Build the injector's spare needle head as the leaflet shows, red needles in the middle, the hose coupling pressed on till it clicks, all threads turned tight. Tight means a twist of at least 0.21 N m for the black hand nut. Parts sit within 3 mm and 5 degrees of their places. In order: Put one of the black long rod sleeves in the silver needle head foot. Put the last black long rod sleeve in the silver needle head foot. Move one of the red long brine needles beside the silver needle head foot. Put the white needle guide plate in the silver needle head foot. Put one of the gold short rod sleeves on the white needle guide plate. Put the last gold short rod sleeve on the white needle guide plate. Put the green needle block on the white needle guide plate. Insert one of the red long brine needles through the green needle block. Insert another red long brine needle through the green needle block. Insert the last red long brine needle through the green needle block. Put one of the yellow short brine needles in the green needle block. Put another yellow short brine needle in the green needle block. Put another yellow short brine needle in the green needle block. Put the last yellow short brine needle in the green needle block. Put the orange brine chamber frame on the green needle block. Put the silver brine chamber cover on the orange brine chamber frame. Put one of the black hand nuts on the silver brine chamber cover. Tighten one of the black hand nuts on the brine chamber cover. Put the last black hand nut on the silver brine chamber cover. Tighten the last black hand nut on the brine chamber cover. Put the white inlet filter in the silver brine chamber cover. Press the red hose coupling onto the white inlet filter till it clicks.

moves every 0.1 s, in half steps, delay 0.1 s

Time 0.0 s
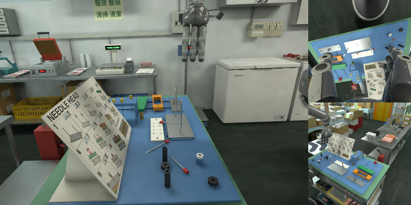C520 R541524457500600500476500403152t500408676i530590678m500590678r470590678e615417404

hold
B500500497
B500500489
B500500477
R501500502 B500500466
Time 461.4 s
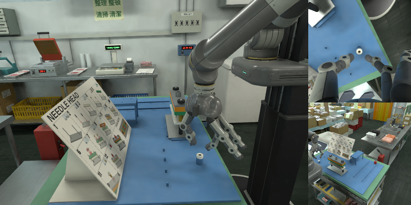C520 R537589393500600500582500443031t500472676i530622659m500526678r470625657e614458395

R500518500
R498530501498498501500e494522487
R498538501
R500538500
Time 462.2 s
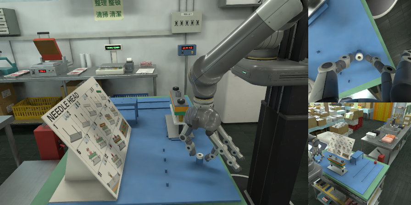C520 R537600393500600500583500444031t500472676i530622659m500526678r470625657e611465391

hold
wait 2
Rt500505500i500502498m500495500
hold
Rt500505500m500495500
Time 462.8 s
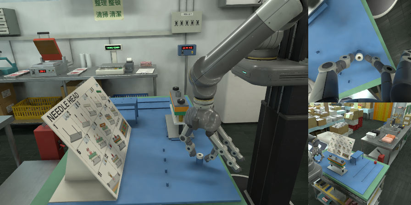C520 R537601393500600500583500444027t500474676i530622660m500524678r470625657e611466391

Rt500505500i500503497m500494500
Rt500505500m500495500
Rt500501500m500498500
Rt500503498i500502498m500494497r500498501
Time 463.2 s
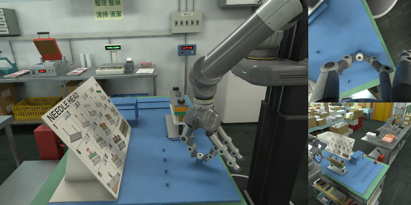C520 R537601393500600500583500444019t500478676i530621660m500520679r470625657e611466391

Rt500506498i500498502m500490496r500494505
Ri500494505m500491496r500493506
Ri500492506m500491497r500492506
Rt500506498i500492506r500492506
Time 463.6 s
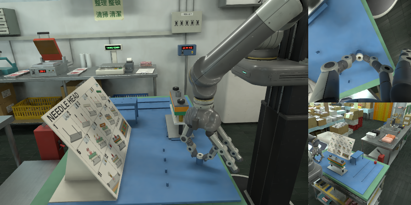C520 R537601393500600500583500444017t500478676i530617664m500519678r470619662e611466391

Ri500494504r500492506
Ri500495504r500492505
Ri500495503r500492505
R500496500i500495503r500492505
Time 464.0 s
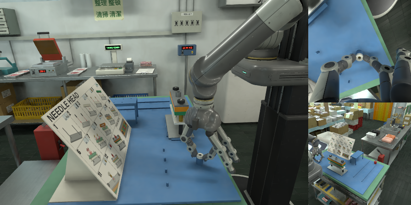C520 R537601393500600500583500444017t500478676i530609670m500519678r470608669e611466391

R500482500r500492505
R499462503i500496502r500492504
R498438508
R498418518i500497502
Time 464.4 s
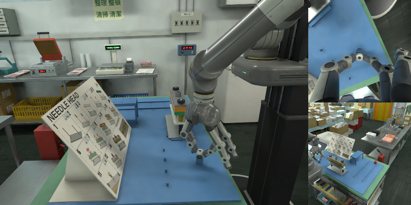C520 R536595393500600499583500444017t500478676i530603673m500519678r470599675e612463392

R496402529i500496502r500497501e524442537
R491390540e523440542
R491386547i500499500e522438548
R490390550i500499500
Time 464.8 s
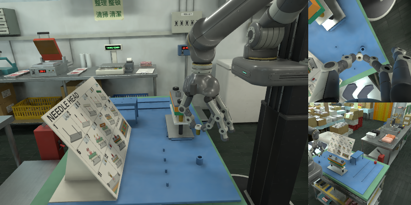C520 R535572400499600499583500444017t500478676i530599675m500519678r470595676e617450401

R488402558i500498501
R486418569
R484440583i500497501
R480462600
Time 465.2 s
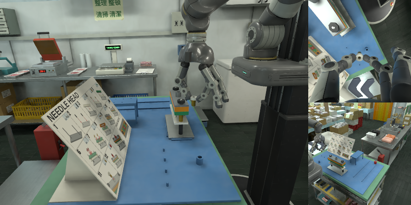C520 R532552414499600499583500444017t500478676i530597676m500519678r470595676e620437412

R478482611
R476500619
R477508617
R477512607
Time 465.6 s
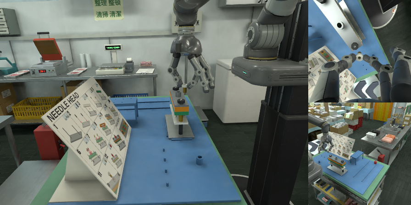C520 R528549439500600499583499444017t500478676i530595676m500519678r470595676e613432418

R482514589
R487516571
R490514550
R493510533
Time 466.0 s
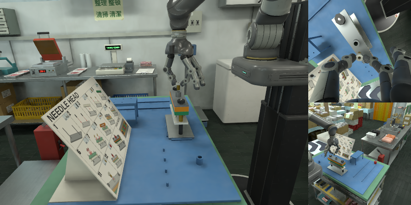C520 R524553457500600499583499444017t500478676i530595676m500519678r470595676e601431422

R497504517
R499500506
hold
R500500500
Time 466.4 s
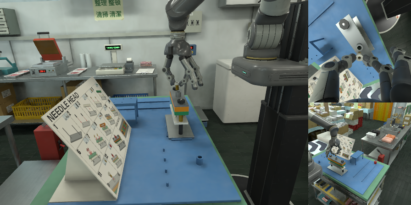C520 R524553460500600499583500444017t500478676i530595676m500519678r470595676e598432423

hold
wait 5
R503502505
R507504510
R507506514501500497500
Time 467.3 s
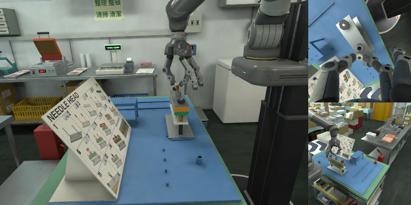C520 R524554461500600500583500444017t500478676i530595676m500519678r470595676e598432422

R507508514
R506508508
R503506505
hold
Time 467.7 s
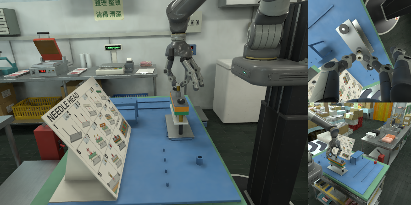C520 R525556463501600500583499444017t500478676i530595676m500519678r470595676e597432423

hold
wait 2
R500500500
R500502500
R500504500
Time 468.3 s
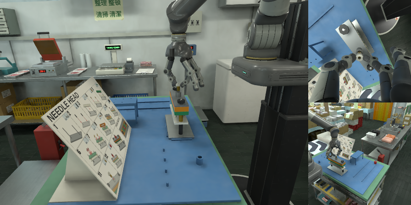C520 R525556463501600500583499444017t500478676i530595676m500519678r470595676e597432423

R500506500
R500508500
R500508500
R500508500
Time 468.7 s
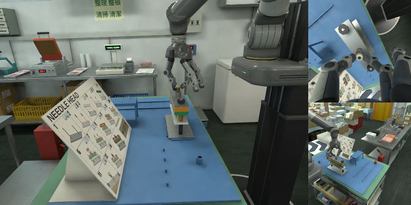C520 R525557463501600500583499444017t500478676i530595676m500519678r470595676e596433422

R500508500
hold
hold
R501500502
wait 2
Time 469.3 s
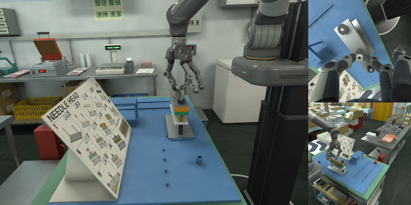C520 R525559463501600500583499444017t500478676i530595676m500519678r470595676e595433422

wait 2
R500502500
R500506500
R500512500
R500516500
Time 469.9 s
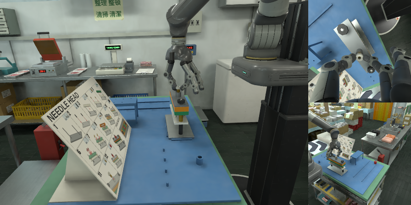C520 R525560463501600500583499444017t500478676i530595676m500519678r470595676e594433422

R500516500
R500512500
hold
hold
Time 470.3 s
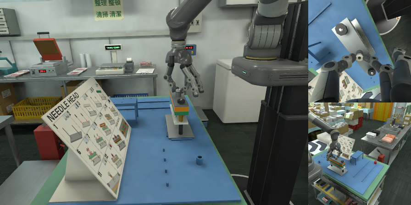C520 R525563463501600500583499444017t500478676i530595676m500519678r470595676e592435421

hold
Rt500503499m500496499
Rt500500499m500499500
Rt500498500m500501500
Rt500497500m500502500
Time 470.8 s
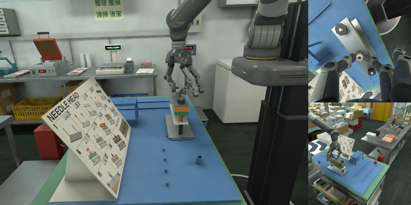C520 R525563463501600500583499444019t500477676i530595676m500520678r470595676e592435421

Rt500496500m500504499
Rt500495500i500508496m500506499r500508496
Ri500518490m500505500r500517491
Rt500498500i500520488r500517490
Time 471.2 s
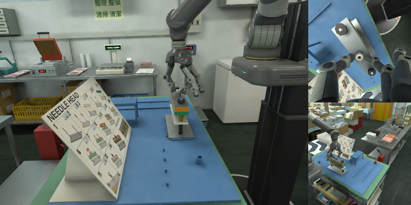C520 R525563463501600500583499444028t500473676i530599674m500524678r470599674e592435421

Ri500518488r500516489
Ri500512491r500514490
Ri500508493
Rr500506495
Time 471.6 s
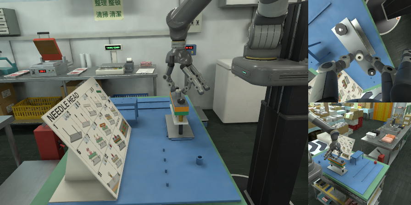C520 R525563463501600500583499444031t500472676i530621660m500526678r470621660e592435421

R500498500
R500490500i500502499r500502498
R501482502r500504496
R501476502
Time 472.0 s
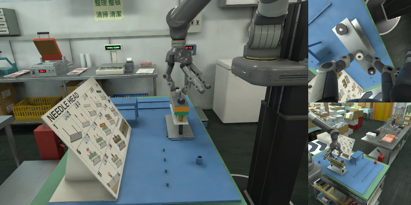C520 R525561463501600500583499444031t500472676i530625657m500526678r470622660e593434422

R500476500
R500482500
R500490500
hold
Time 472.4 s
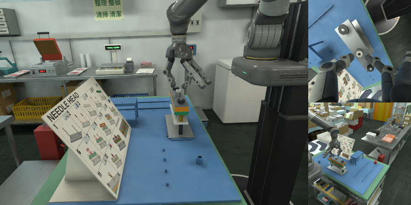C520 R526557463501600500583499444031t500472676i530625657m500526678r470622659e596432423

hold
hold
R484496513500506500500t500493500m500507500
R466492528498512501500
R439488548497520502500m500505500
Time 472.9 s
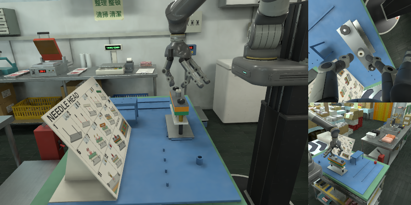C520 R523556465501600500581499441037t500469676i530625657m500529678r470622659e595433423

R415484567495530503500
R403484577495534503500t500499500
R399486582496536505500
R399488582497536507500
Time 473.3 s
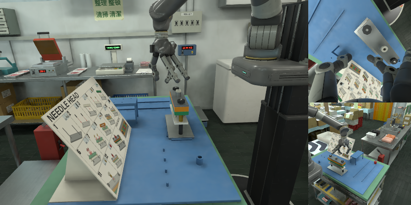C520 R504553479499600497566498425044t500465676i530625657m500532678r470622659e578437428

R399492580497536507500
R398496581499536506500
R398500581500536507500
R398500581498536508500
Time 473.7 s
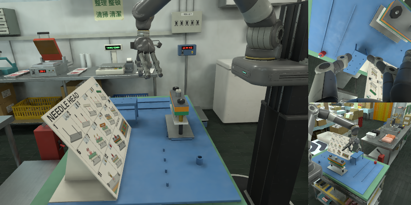C520 R482551497495600496543499410044t500465676i530625657m500532678r470622659e558445438

R398500581498536508500
R399506580498536508500
R403518575501536509500
R409536568501536509500
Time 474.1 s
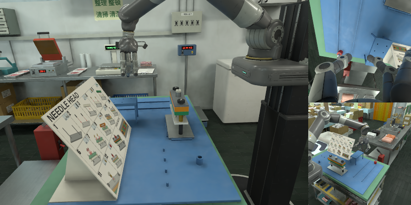C520 R460553515490599497516499401044t500465676i530625657m500532678r470622659e542457453

R416552561501536509500
R424574558501536509500
R429590552501536509500
R431596548504536509500
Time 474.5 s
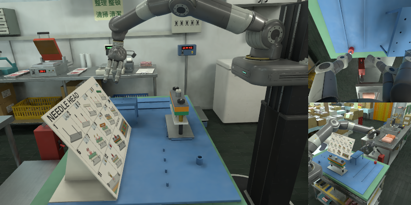C520 R442566529486599501488500401044t500465676i530625657m500532678r470622659e530473468

R436594545504534509500
R446584538503528508500
R455568530503522508500
R467544519502516506500
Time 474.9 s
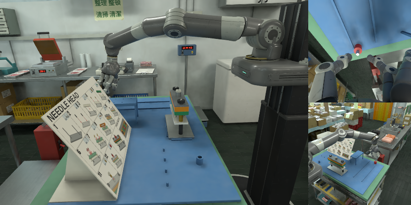C520 R430585539483598507465500406044t500465676i530625657m500532678r470622659e524495482

R479526509501508504500
R489510502501502504500
hold
hold
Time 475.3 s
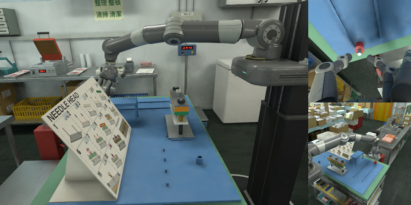C520 R426590541481598508459500409044t500465676i530625657m500532678r470622659e524503489

R499500498
R500500500500500500500
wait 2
R500508500
R500520500
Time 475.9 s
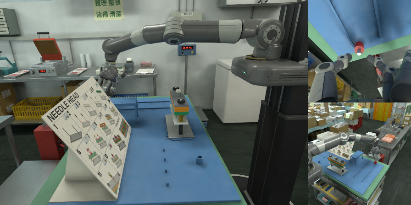C520 R426590541481598508459500409044t500465676i530625657m500532678r470622659e523503488

R502532499
R502540499
R502538499
R501530502
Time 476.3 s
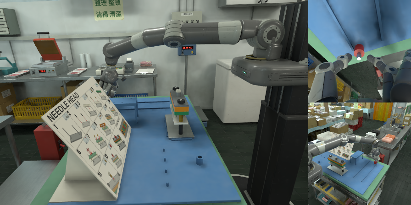C520 R426596541481598508459500409044t500465676i530625657m500532678r470622659e523507489

R500520500
R500512500
hold
hold
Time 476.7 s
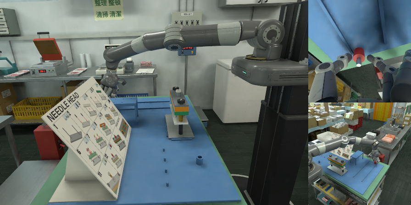C520 R426602541481598508459500409044t500465676i530625657m500532678r470622659e523510490

hold
Rt500505500m500495500r500503497
hold
Rt500505500m500495500
Rt500505500m500495500r500503497
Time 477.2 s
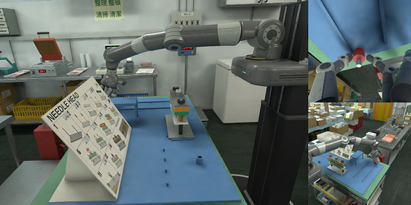C520 R426602541481598508459500409038t500468676i530625657m500529678r470622660e523510490

R500500500t500505500m500495500
Rt500501500m500499500
Rt500506498i500498501m500490497r500502498
Rt500513495i500495505m500480492r500499501
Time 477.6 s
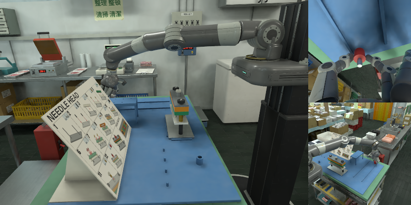C520 R426602541481598508459500409032t500471676i530624657m500527679r470621661e523510490

Rt500517494i500493506m500473489r500495504
Ri500492506r500493505
Rt500517494i500492506r500492506
Ri500492506r500492505
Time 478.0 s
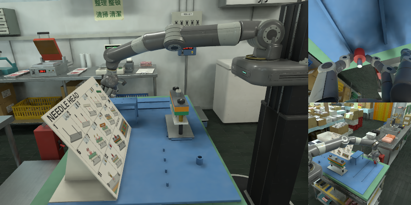C520 R426602541481598508459500409029t500473675i530616664m500525678r470614666e523510490

Ri500492505r500492505
Ri500492505m500474490r500493504
Ri500492505r500493504
R500498500i500492505r500493504
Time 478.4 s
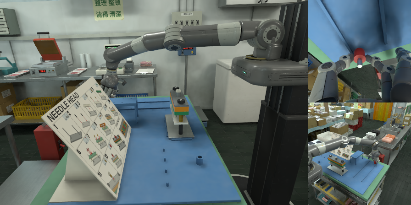C520 R426602541481598508459500409029t500473675i530606670m500525678r470605671e523510490

R500494500
R502482499500502500500
R505462497
R516436487500506500500
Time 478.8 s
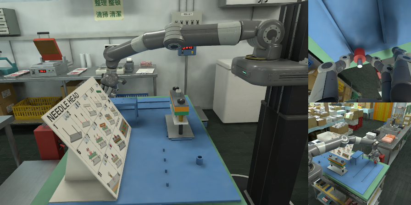C520 R426599541481598508459500409029t500473675i530600675m500525678r470599675e523509489

R533416473500512500500
R547402462500518500500
R556398458502522499500
R560398457501522497500
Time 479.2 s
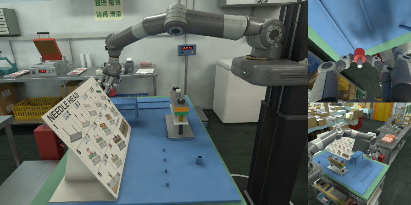C520 R434580535481598510450499414029t500473675i530599675m500525678r470599675e524492474

R561400454499522496500
R563408453501522497500
R569422449501522497500e546438421
R578440443499522496500e549450419
